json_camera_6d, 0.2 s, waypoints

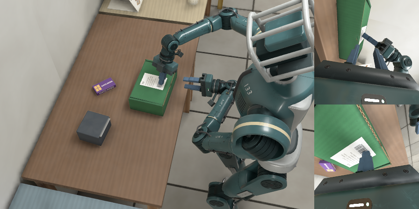R 20 -107 1687, -17 77 62, 79 48 -37, 0. L 135 -99 1647, -94 -14 30, -17 -60 -78, 40. Base. Camera 2222, -3 -57 -82
{"right": {"position": [0.020, -0.107, 1.687], "rotation": [0.583, -0.427, 0.691, 0.795, 0.478, -0.375], "gripper": 0.000}, "left": {"position": [0.135, -0.099, 1.647], "rotation": [-0.290, 0.790, -0.540, -0.166, -0.597, -0.785], "gripper": 0.040}, "base": [0.000, 0.000, 0.000]}

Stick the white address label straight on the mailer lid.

{"right": {"position": [0.019, -0.134, 1.671], "rotation": [0.583, -0.427, 0.691, 0.795, 0.478, -0.375], "gripper": 0.040}, "left": {"position": [0.135, -0.099, 1.647], "rotation": [-0.288, 0.791, -0.540, -0.166, -0.597, -0.785], "gripper": 0.040}, "base": [0.000, 0.000, 0.000]}
